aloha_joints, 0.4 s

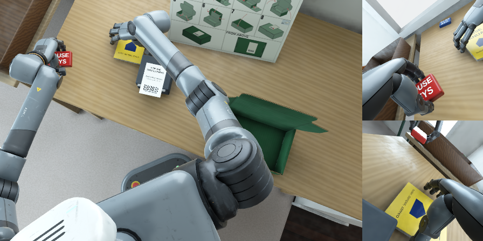R joints 33 13 -21 49 57 -48 -53, 636 -141 775, 2 3 -100, 60 80 3, 96, tips 17 -24 116, 30 117 116, 6 119 118, -19 118 114. L joints 31 27 -46 76 26 -47 25, 647 107 860, 0 0 -100, -93 37 0, 50, tips 17 -12 124, 26 -78 125, 6 -79 125, -15 -79 121. Torso joints 779. Base. Camera 125 -130 1888, 15 -6 -99, -39 -92 0
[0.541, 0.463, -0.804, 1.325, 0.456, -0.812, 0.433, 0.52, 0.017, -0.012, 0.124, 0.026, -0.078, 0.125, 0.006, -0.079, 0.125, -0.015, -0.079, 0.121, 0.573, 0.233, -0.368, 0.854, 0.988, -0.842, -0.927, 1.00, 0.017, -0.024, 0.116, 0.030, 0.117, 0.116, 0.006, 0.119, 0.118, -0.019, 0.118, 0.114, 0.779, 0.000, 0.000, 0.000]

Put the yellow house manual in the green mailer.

[0.541, 0.463, -0.804, 1.325, 0.457, -0.813, 0.433, 0.36, 0.019, -0.033, 0.121, 0.026, -0.067, 0.123, 0.006, -0.071, 0.123, -0.016, -0.077, 0.121, 0.598, 0.221, -0.366, 0.787, 1.014, -0.819, -0.970, 1.00, 0.017, -0.025, 0.116, 0.030, 0.117, 0.116, 0.006, 0.119, 0.118, -0.019, 0.118, 0.114, 0.779, 0.000, 0.000, 0.000]
